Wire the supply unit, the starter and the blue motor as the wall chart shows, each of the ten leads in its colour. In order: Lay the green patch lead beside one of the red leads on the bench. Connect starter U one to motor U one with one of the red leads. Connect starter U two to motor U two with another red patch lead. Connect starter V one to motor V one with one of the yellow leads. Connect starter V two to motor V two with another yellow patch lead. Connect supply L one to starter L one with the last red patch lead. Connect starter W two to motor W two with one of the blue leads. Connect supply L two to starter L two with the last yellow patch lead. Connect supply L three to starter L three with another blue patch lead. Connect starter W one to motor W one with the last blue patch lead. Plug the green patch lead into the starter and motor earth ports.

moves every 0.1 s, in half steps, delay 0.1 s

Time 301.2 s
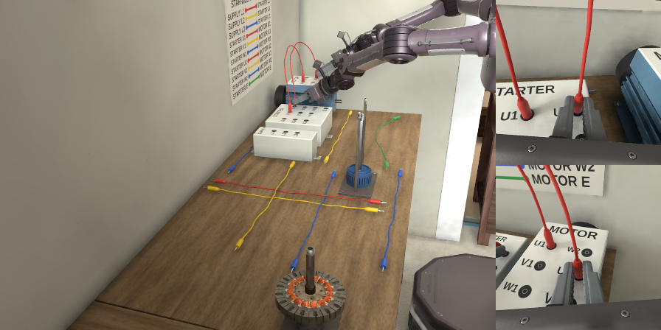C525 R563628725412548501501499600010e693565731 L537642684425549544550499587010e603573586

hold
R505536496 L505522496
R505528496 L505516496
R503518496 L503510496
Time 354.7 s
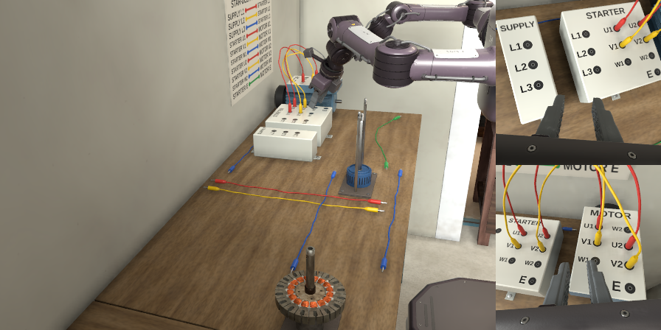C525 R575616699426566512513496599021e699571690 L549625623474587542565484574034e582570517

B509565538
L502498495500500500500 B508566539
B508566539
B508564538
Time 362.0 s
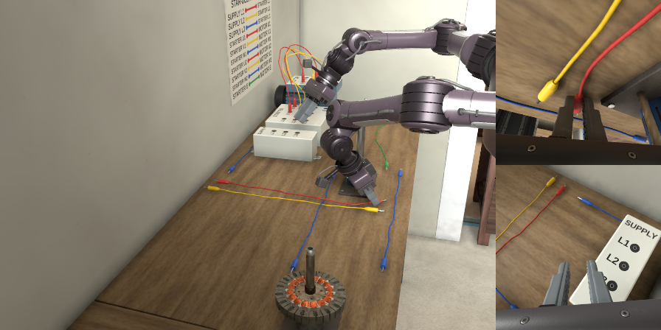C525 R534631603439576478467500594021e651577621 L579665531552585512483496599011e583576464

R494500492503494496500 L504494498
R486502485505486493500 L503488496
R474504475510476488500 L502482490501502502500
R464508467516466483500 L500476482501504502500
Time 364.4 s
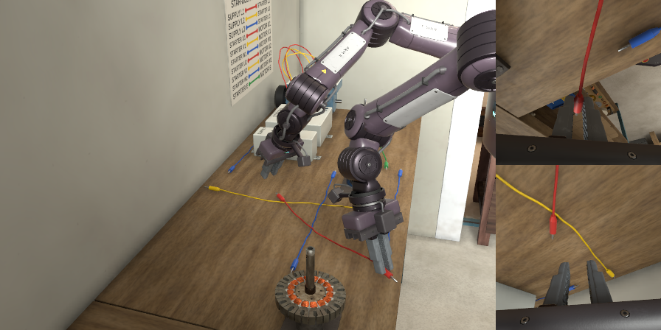C525 R508645537469586540421500439021e579552555 L562651439520593469586499552011e588540418

R503500492 L498498487498508501500
R502500499501498502500
R503500501
hold
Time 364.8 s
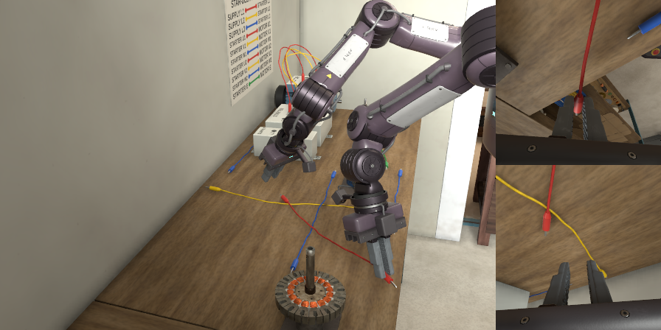C525 R508646535466585541424500435021e579552553 L561651436518593467589500546011e589538417

hold
hold
R503498501 L503498501
R504498503 L504498503
hold
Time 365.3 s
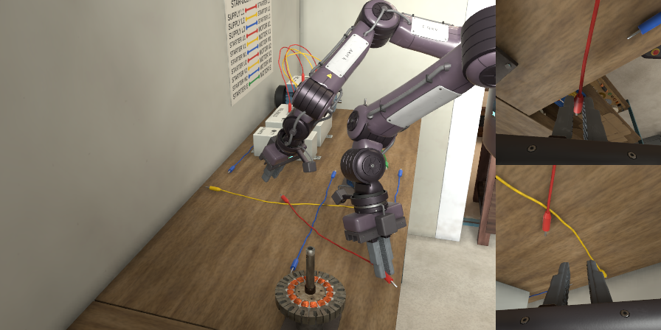C525 R508646535466585541424500436021e579552553 L561651436518593467588500547011e589538417

hold
hold
R506500504500508500500
R512504510500518500500
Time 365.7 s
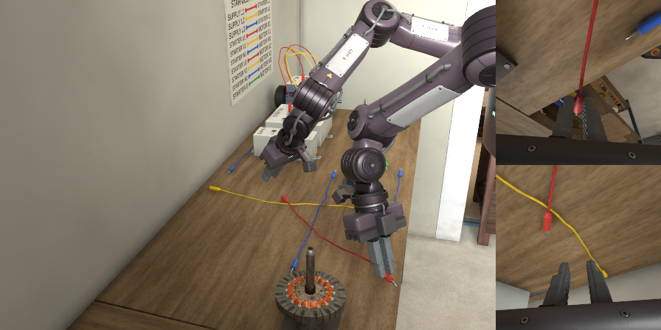C525 R509646535466585541424500436021e579551553 L561651437518593467588500547011e589538417

R520510514500526500500
R524512517500534500500
R525512519500538500500e493522472
R527516518500538500500e495516467
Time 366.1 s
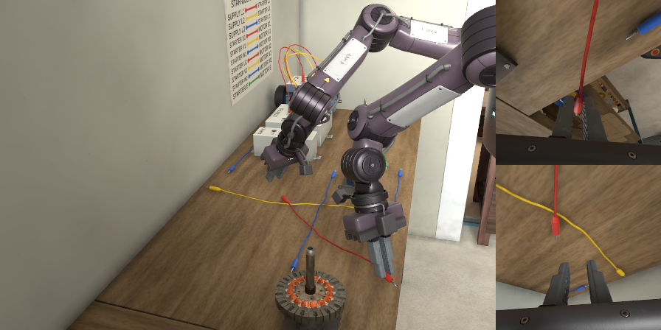C525 R512648538474585546413500451021e578555551 L561651437518593467588500547011e589538417

R527520518500536500500e494520470
R525526519500534500500e491534478
R519538515500526500500
R512548507500514500500
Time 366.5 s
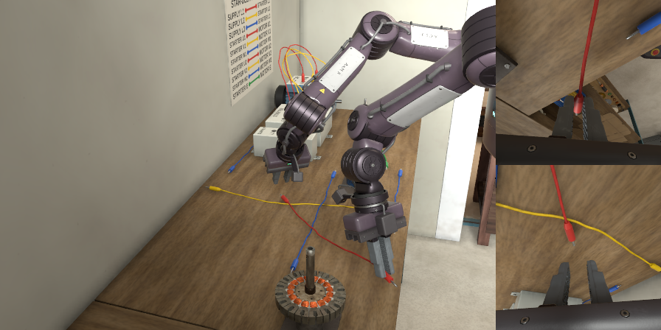C525 R517652542488585552403500477021e577558546 L561651437518593467588500547011e589538417

R508548503500506500500
R504542503
R503528501
R503518501
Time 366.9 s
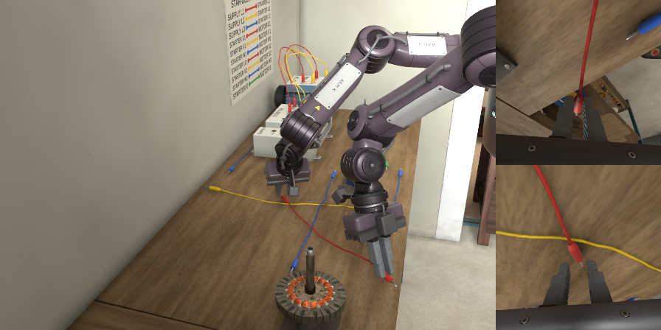C525 R518663543492585552401500484021e575566544 L561651437518593467588500547011e589538417

R503508501
R504502498
R505498493
R508498489
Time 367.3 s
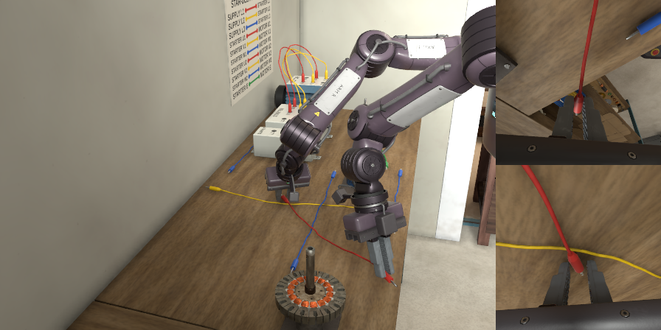C525 R518666543491585552401500484021e575568543 L561651437518593467588500547011e589538417

R509498487
R509498487
R507500492
hold
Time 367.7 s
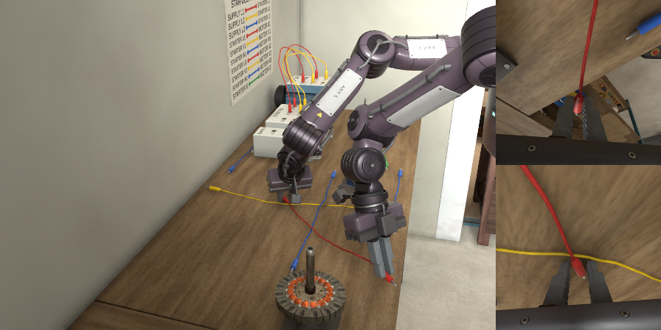C525 R519665540491585552401500484021e575568542 L561651437518593467588500547011e589538417

hold
hold
hold
R503500501
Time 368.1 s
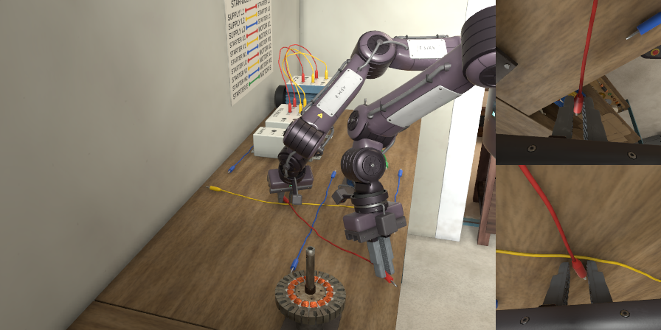C525 R519666540491585552401500484021e575568542 L561651437518593467588500547011e589538417

hold
R503500501500500500503
hold
R503500501500500500503
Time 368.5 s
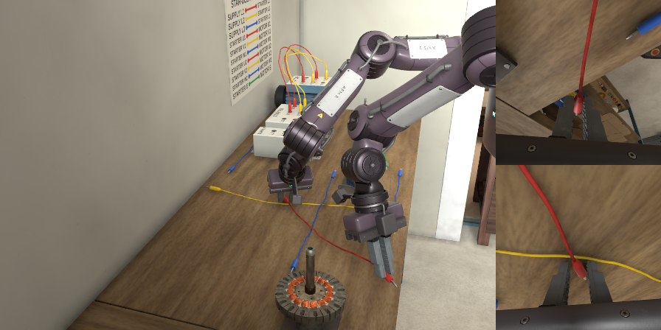C525 R519666540491585552401500484021e575568542 L561651437518593467588500547011e589538417

R503500501500500500503
hold
hold
hold
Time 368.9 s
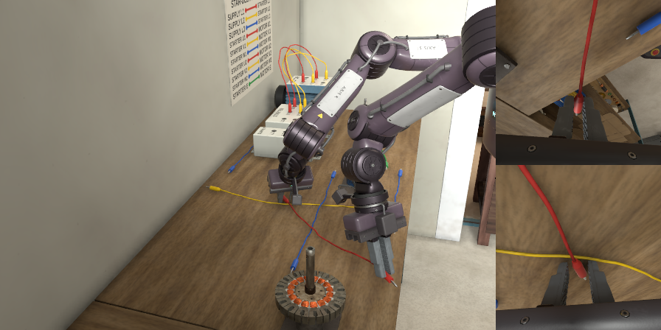C525 R519666540491585553401500484023e575568542 L561651437518593467588500547011e589538417

hold
hold
R503500501500500500477
R503502501
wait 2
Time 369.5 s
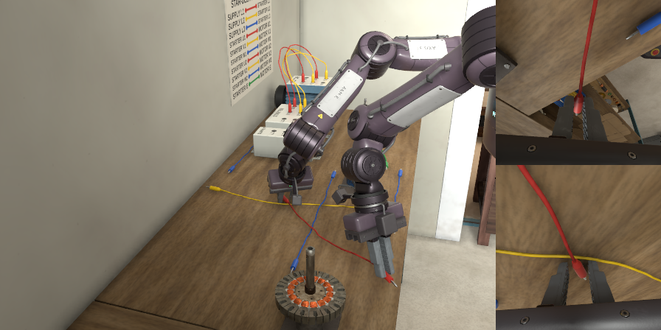C525 R519666540491585553401500484022e575568541 L561651437518593467588500547011e589538417

hold
hold
hold
hold
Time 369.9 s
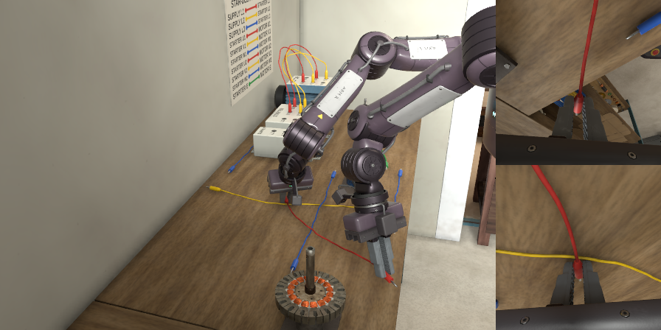C525 R519666540492585553401500484010e575568541 L561651437518593467588500547011e589538417

hold
hold
R503496501 L492492511504498505500e497508490
R504488498 L478484524511496508500e500512478
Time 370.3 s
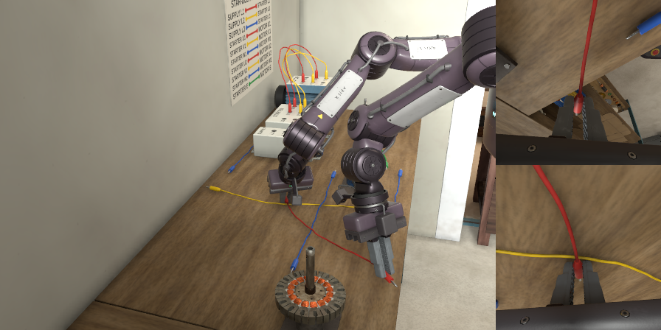C525 R519666540491585553401500484010e575568541 L561651437517593467588500547011e589538417

R505472497496502500500 L461470544519492515500e506504475
R508458498491506500500 L445456560527490523500
R509446505487510500500 L432446575531488527500
R511440513480512501500e509450545 L427446583533486531500
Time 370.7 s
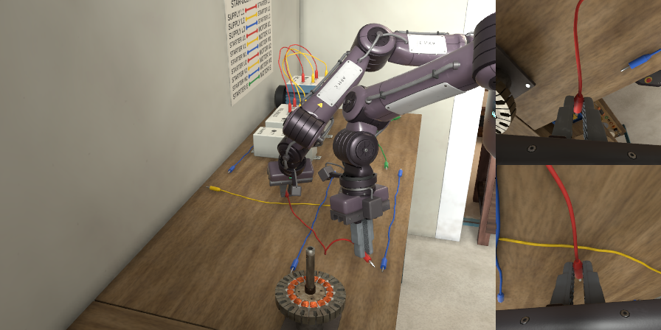C525 R520659539493587549401499487010e576564544 L551644448506598484585503552011e590538411

R511432523471516501500e517438567 L423444584534484532500
R515428531465522501500 L423442584533484535500
R517422539460528504500 L424442586531482536500
R518416547455530509500 L424444586531482536500
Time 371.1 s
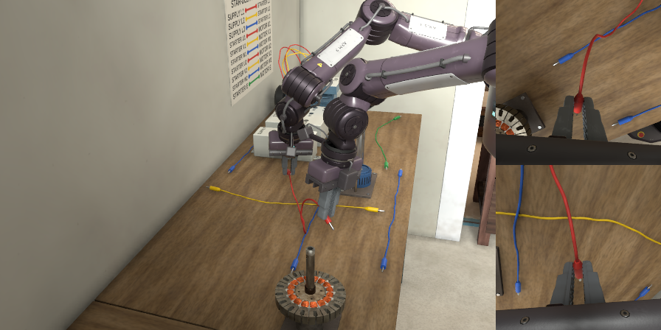C525 R522644544497596529400496501010e580551560 L533631466482598507576509564011e592538407

R519416553451534513500 L427446583528482535500
R518418556448536517500 L430448576526482534500
R518420556450536520500 L436454569523484533500
R517422552452536521500 L441458562519486531500e485506529
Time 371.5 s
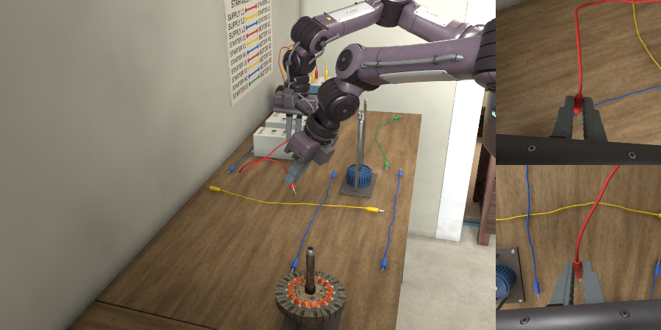C525 R526626556488599494405491529010e596547591 L517620484456587522564513576011e591540408

R514434547460532522500 L454466551517488525500e486504531
R512446539468528520500 L463472538514490520500
R510462524478520515500 L476482523509494513500
R505476511488512508500 L486488513504496509500
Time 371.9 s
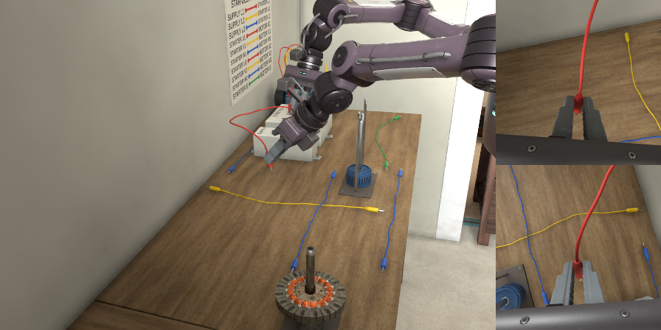C525 R529613566469591471416488553010e618555611 L507613494440575527555514583011e588540414

R502490504495504503500
hold
hold
hold
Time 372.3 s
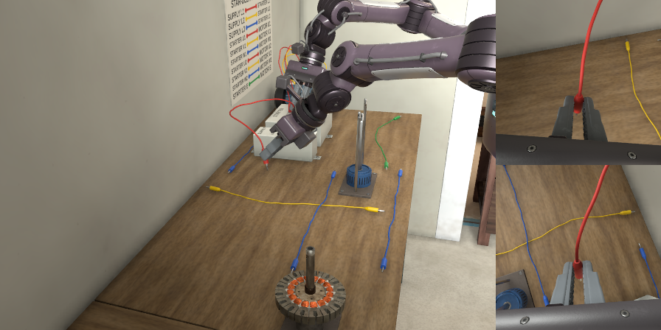C525 R529611567466589469418489556010e622557614 L506612496438573527553514583011e588541415

hold
hold
R503496496 L503498496
R502496495
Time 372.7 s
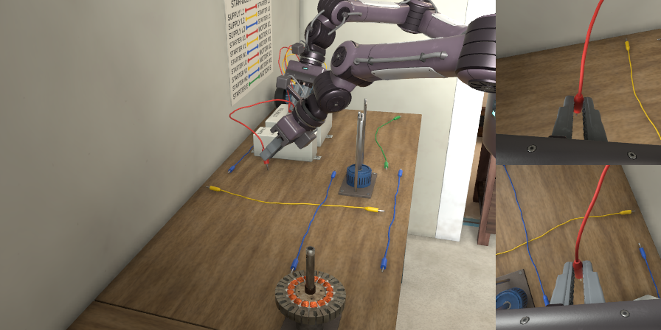C525 R529611567466589469418489556010e622557614 L506612496438574527553514583011e588541415

hold
R503498496
hold
hold
B500497496
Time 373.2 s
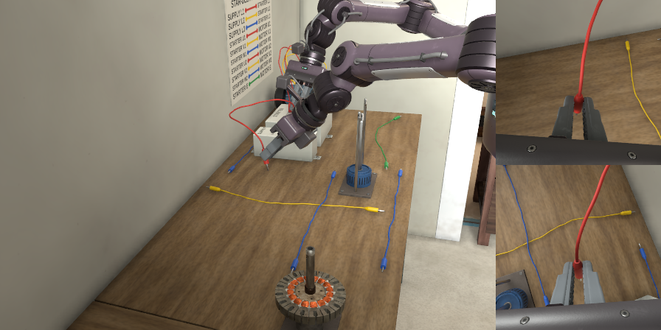C525 R529611566466589469418489556010e622557614 L506612496438574527553514583011e588541415

B498489485
B496479469
B493468453
B491460441
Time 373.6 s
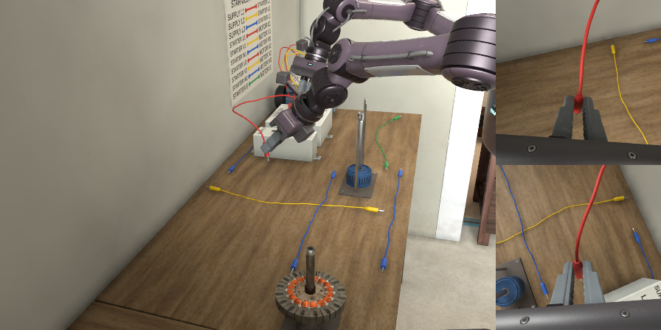C525 R534611580465589472422488561010e628557620 L507612511440573532559513580011e585541423

B490455435
B490454433
L501498493 B490456436
B491462443
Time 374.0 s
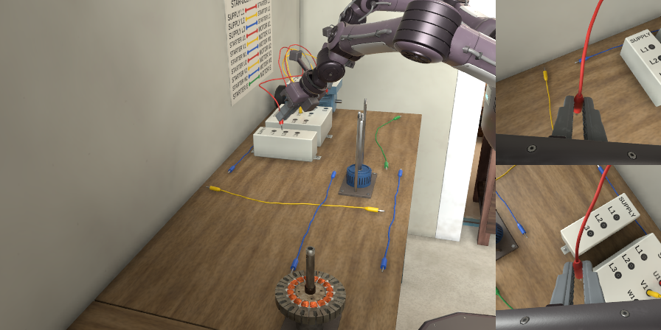C525 R560611626459589478435489576010e659557644 L520612564447574542573515566011e578540459

B493469453
B495478467
B498489484
hold
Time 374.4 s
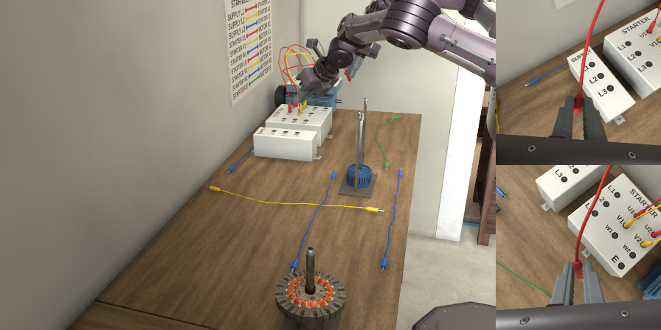C525 R581611651457589484446489583010e684557658 L533612594453574548581515557011e578541486

hold
hold
hold
hold
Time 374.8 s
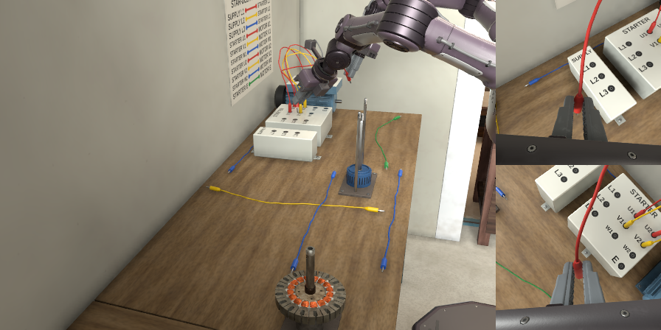C525 R580611649457589484445488583010e685557659 L532612592453574549581514557011e578541487

hold
hold
hold
hold
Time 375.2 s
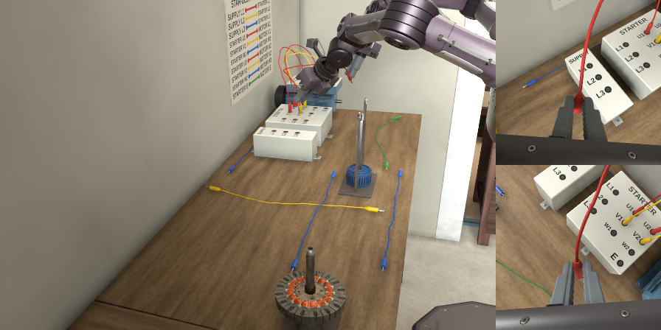C525 R581611651457589484446489583010e685557659 L533612594453574549581514557011e578541488

hold
hold
R490498498497506504500 L498498505503502501500
R472500498493512508500 L493498512507504501500
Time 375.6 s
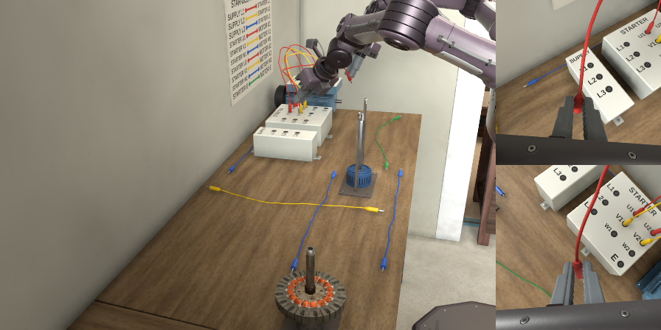C525 R581611650457589484446489583010e685557659 L533612593453574549581514557011e578541488

R445502496488524512500 L484502526512508501500
R419506498483534520500 L474504537516512501500
R401510497482540527500 L467508547520516499500
R393514499485544532500 L466510554521516501500
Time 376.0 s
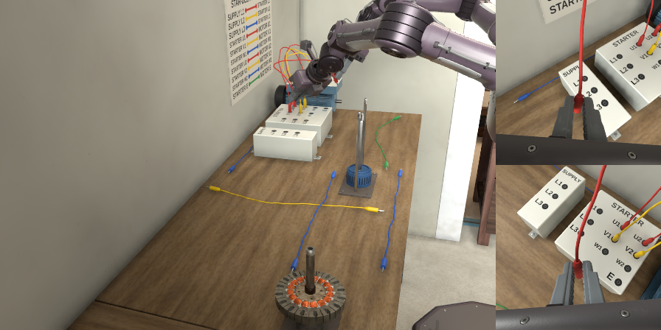C525 R566612651444581485465493593010e681558659 L528613601457568559585509552011e576545489

R390518498488544535500 L467516556521516503500
R390524498490544534500e439522494 L469524555523518502500
R393538499493542535500e428522489 L468536553521518501500
R399550498496536533500 L472548552519514502500
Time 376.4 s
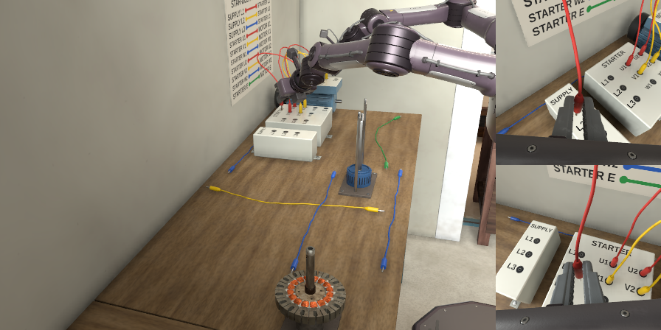C525 R545617651426567498494497600010e672563659 L521617612464559572590503543011e573555493

R424558499498528523500 L478556542514510502500
R451556500501518515500 L487556529510508502500
R475542499502510508500 L496542515
R491528500502504504500 L501526506
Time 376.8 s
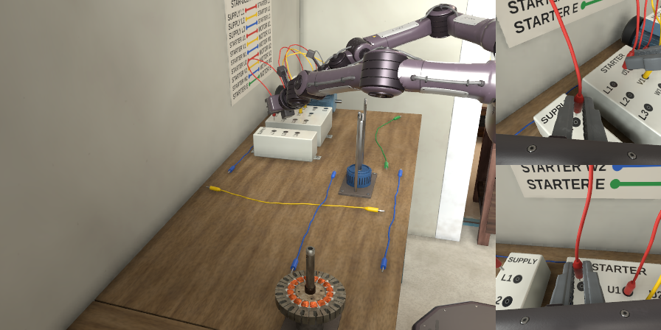C525 R526630651416553514516500599010e658570655 L516630622470551581594500534011e573569502

R499512498 L502510499
hold
hold
R501498497500500500500
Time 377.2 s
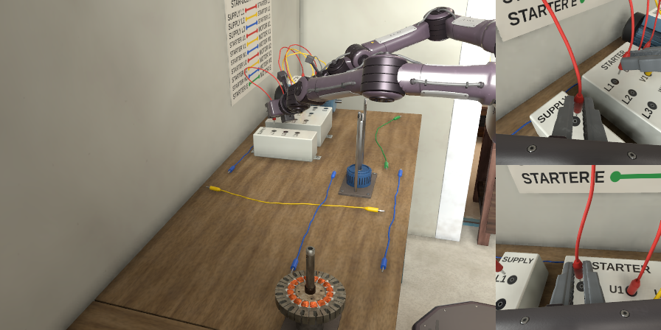C525 R526633651416552515517500599010e656572655 L516633623470551581594500535011e573572504

hold
hold
hold
hold
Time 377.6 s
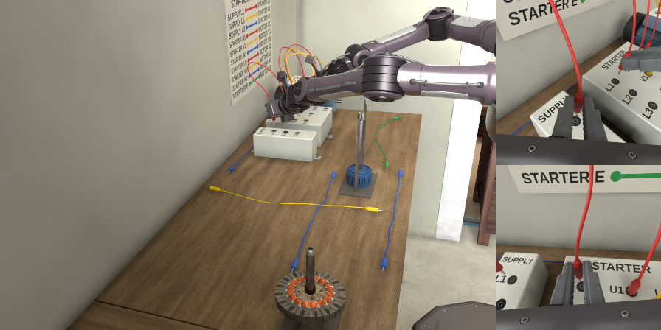C525 R525633651416552515517500599010e656572655 L516633623470551581594500535011e573572504

hold
R502502499 L501504497
R502510499 L501510497
R502514499499500498500 L501516497499500498500
R502516499 L501518497
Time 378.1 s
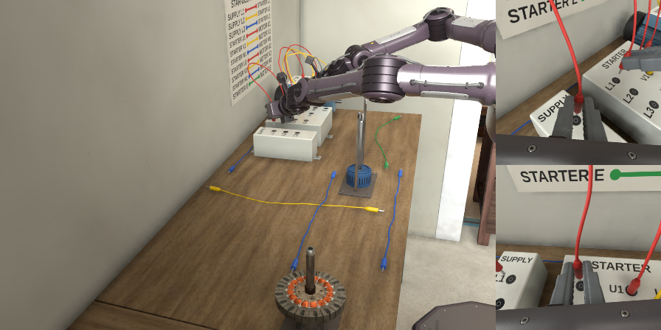C525 R526634652416552515517500599010e656572655 L515634623470551581594500535011e573573504

R503516496 L501518497
R503518496 L503518496
R501514497 L504514498
R501512497 L503512496
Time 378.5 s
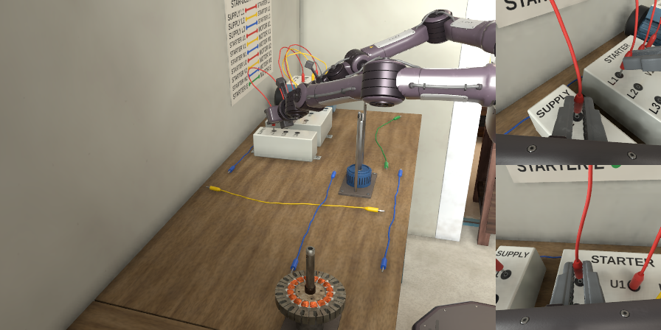C525 R526638652416553514517500599010e655574654 L515639623471552581594500535011e574576505

L503506496
R502504499
R502504499501500497500
hold
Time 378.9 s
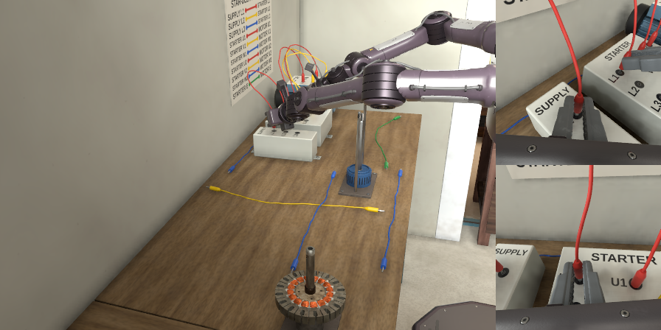C525 R525640652416552514517500599010e654575654 L515640623470551581594500535011e574577506

hold
R504512498 L503514496
R504524498 L503524496
R505538497 L503534496
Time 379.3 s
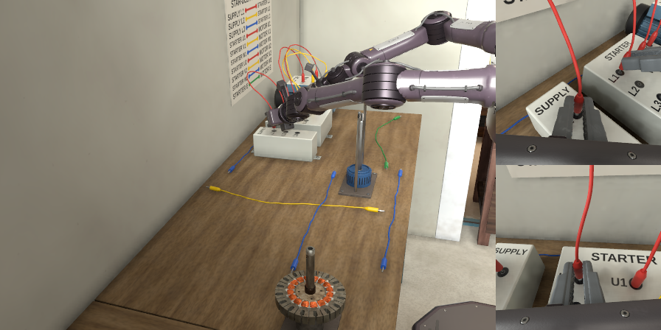C525 R525640652416552515517500599010e654575654 L515640623470551581594500535011e574578506

R505540497 L504536494
R505542497 L504538494
R505538497 L503534496
L503530496
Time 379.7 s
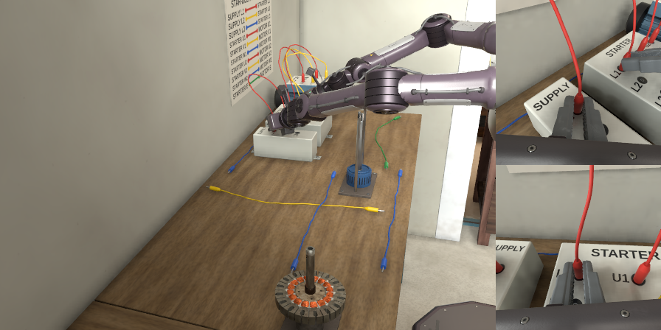C525 R526643652415550515518500598010e653577653 L515643623469549582594500535011e575581507

R505534497
R505526497 L503522496
R504516498 L503514496
R504506498 L503506496
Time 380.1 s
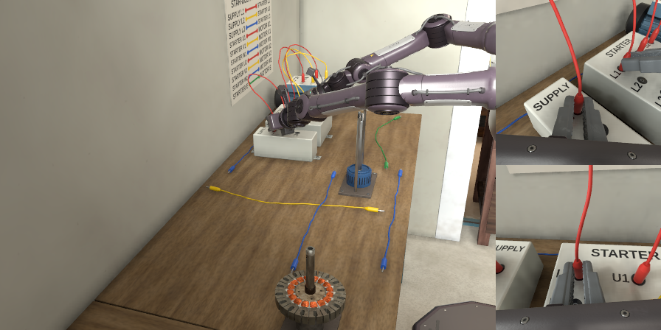C525 R525643652415550515518500598010e653577653 L515643623470549582594500535011e575581507

R504498498 L503498496
R504496498 L503496496
hold
hold
